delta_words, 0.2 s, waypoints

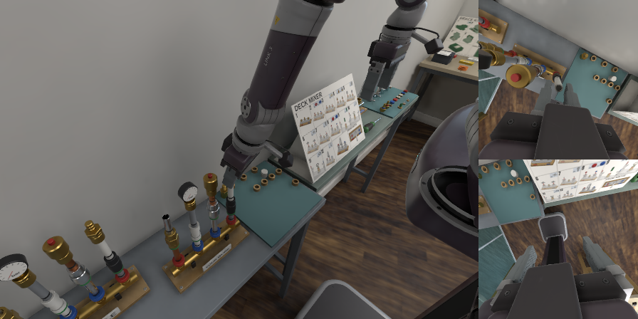R 372 294 638, 0 100 0, 72 0 69, 94. L -12 434 436, -25 96 16, 52 -1 85, 27. Base. Camera 677, 1 65 76, 100 -1 0

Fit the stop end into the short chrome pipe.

R right 1 tipaway 0 L right 10 up 20 away 20 tipaway 0 B500500500
